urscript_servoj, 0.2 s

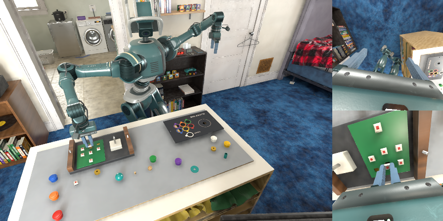R joints 83 137 -98 109 -89 77 10, 88 -611 918, 1 0 -100, -62 -79 -1, 14. L joints 129 69 -97 106 113 -114 71, 370 347 1172, 0 0 -100, 50 -86 0, 110. Torso joints 396. Base. Camera 761 -941 1573, -43 69 -58, 85 52 -2
servoj([1.4565, 2.3929, -1.7021, 1.9046, -1.5551, 1.3362, 0.1702]) # right
rq_move(222) # right
servoj([2.2441, 1.2007, -1.6852, 1.8443, 1.9654, -1.9886, 1.2413]) # left
rq_move(0) # left
set_torso([0.396])
set_base([0.000, 0.000, 0.0000])

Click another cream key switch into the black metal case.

servoj([1.4584, 2.3899, -1.7158, 1.9026, -1.5604, 1.3250, 0.1711]) # right
rq_move(254) # right
set_base([0.000, 0.000, 0.0002])
